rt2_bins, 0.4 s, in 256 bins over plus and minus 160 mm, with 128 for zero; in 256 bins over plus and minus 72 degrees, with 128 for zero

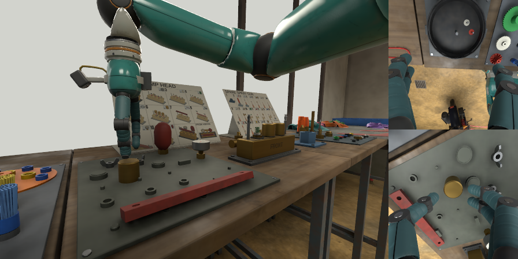R 487 -124 68, 2 -1 -100, 94 -34 3, 47, tips 0 -32 145, 12 31 146, -12 32 146. L 400 484 192, 0 0 -100, 0 -100 0, 126, tips 0 75 145, 12 -74 147, -12 -74 147. Base. Head -34 6. Camera 162 -52 128, 82 -56 -10, -57 -82 0

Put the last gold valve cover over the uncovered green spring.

0 128 127 107 128 128 127 167 128 126 128 128 128 128 128 128 128 128 128 128 128 128 128 0 128 128 128 128 128 128 128 128 128 128 128 128 128 128
